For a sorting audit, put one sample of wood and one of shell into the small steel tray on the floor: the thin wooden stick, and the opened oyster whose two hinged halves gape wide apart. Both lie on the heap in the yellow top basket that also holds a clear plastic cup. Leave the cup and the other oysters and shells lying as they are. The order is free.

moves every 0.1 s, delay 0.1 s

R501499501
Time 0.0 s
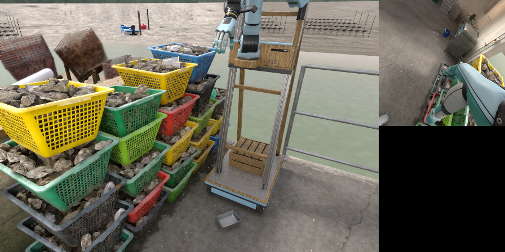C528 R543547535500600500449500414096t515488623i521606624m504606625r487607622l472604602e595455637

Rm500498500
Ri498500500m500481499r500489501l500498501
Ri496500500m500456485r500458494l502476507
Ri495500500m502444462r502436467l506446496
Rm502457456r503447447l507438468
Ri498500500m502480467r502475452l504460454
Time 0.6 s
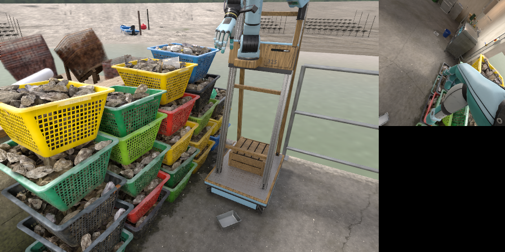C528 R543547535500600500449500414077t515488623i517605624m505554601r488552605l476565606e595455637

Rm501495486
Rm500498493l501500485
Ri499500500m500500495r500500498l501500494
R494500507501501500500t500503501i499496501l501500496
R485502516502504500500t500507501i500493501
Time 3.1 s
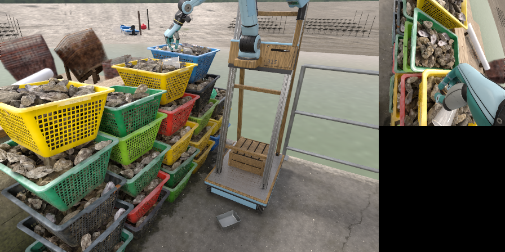C528 R472558617512596527407520470000t516537622i516555623m506543573r490540565l479539559e575459635

R457512558507514503500m500500502l500500501
R458514558507514503500i499505501e464520481
R461519557507514502500t500499501r500501500
R463523556507514502500
R469526550506513501500
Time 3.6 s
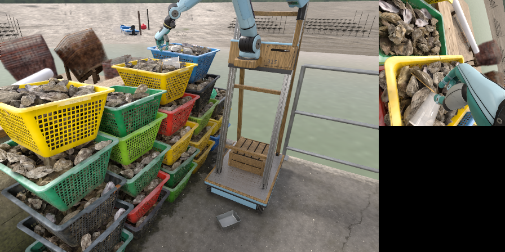C528 R456563639514594532402519489009t514530624i515563625m506544575r490540566l478539559e561466628

R476525540505510501500
R485518526503507500500
R494510514
hold
R501500501
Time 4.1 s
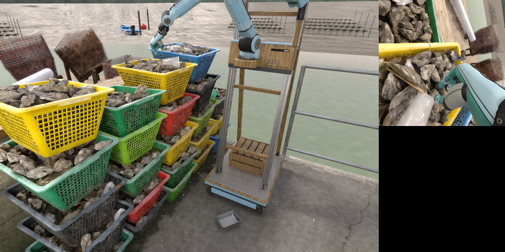C528 R447572654519592535402519504009t515530625i515563625m506544575r490540566l478539559e548474625

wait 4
R502498500
R503497500
hold
hold
hold
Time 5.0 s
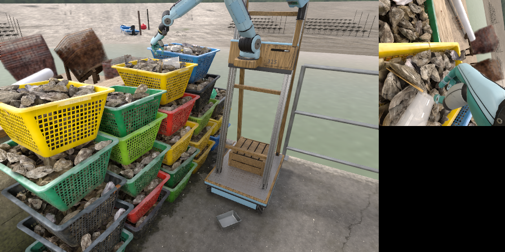C528 R447572654519592535402519504009t515530625i515563625m506544575r490540566l478539559e548474625

R501500499
R503507493501500500500
R504516487
R506524484502500500500
R507528487
R507527494
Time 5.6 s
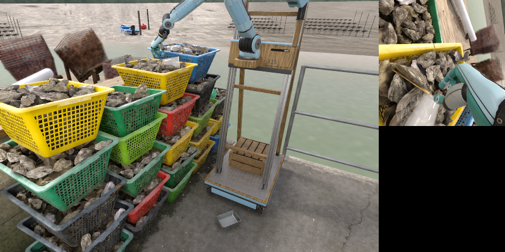C528 R448577650519591537402519504009t515530625i515563625m506544575r490540566l478539559e548476622

R507523501
R506519506
R505516507
R504511505
hold
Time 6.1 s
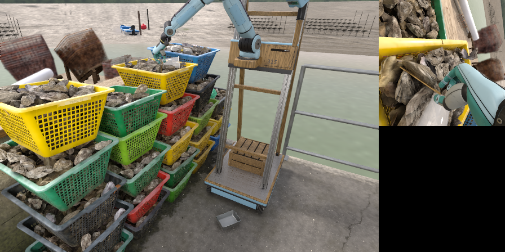C528 R450587651519591537402519505009t515530625i515563625m506544575r490540566l478539559e545480618

hold
Rt500503500i500499501
Rt500506500i500496501
Rt500506500
Rt500506500i501493500
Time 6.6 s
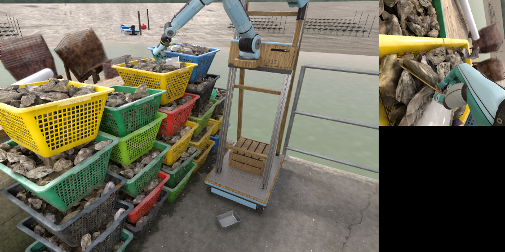C528 R450588651519591537402519505004t515533625i515562626m506544575r490540566l478539559e545480618

Rt500506500i501492500
Ri501492499
R501497500t500506500i501494499
R501488500t501504498i501494498m500500499
R501476500t501510496i502490496m500500497r500500498l501500498
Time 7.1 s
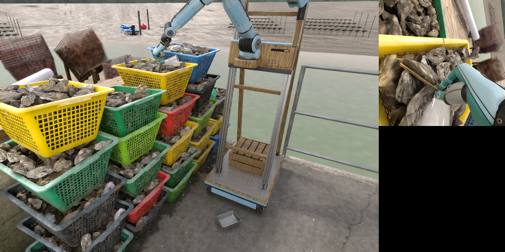C528 R450587651519591537402519505000t515539625i516554626m506544575r490540566l478539559e545480618

R501460501t502514494i503484494r500500497
R501449501m500500497l501501497
R501449501m500500497r500500497
R501456500t502514495m500500497r500500497l501500498
R501471500m500500497l500500498
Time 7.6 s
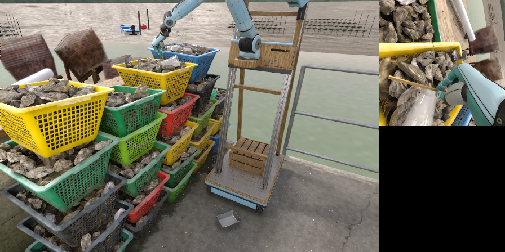C528 R450571651519591537402519504000t515540624i518553626m506544570r490540562l479540556e550474622

Rm500500497r500500497l500500498
hold
Rt503514495m500500497r500501497l500501498
hold
Rm500500497r500501498l500501498
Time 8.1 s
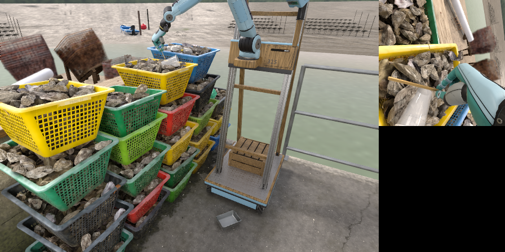C528 R450566651519591537402519505000t515540624i518553626m506544566r490541558l478540553e553472623

R507497496498499500500
R516493487495498500500
R529488475491495499500t504514495m500501499r500501499l500501499
R540485465488492498500
R548486457487489498500
